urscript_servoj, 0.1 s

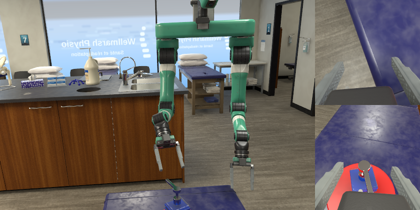R joints -2 16 87 23 -51 -27, 536 -109 270, 76 33 -56, 39 -92 0, 80. L joints 0 -8 86 0 -49 0, 329 200 69, 48 0 -88, 0 -100 0, 80. Torso joints 458. Base. Camera 1474 36 793, -94 -20 -27, -19 98 -4
servoj([-0.0318, 0.2752, 1.5191, 0.3994, -0.8910, -0.4698]) # right
rq_move(1) # right
servoj([0.0010, -0.1436, 1.5042, 0.0006, -0.8606, -0.0014]) # left
rq_move(0) # left
set_torso([0.458])
set_base([0.000, 0.000, 0.0000])

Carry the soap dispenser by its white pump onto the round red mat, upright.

halt
